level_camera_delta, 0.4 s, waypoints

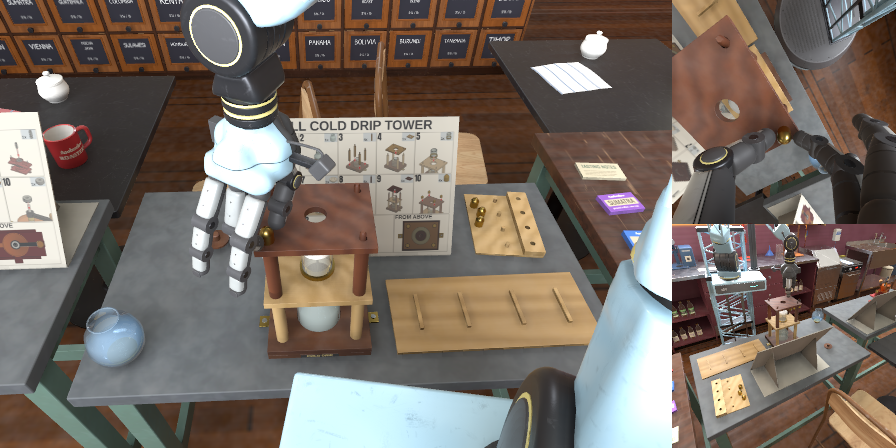R -95 445 434, -1 100 -1, -51 -2 -86, 23, tips 0 -24 176, 30 97 175, 0 23 178, -30 97 175. Camera 765, 0 71 70, 100 -1 0

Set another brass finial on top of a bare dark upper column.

R500489500500500500506t500497500i500527484m500503500r500525484
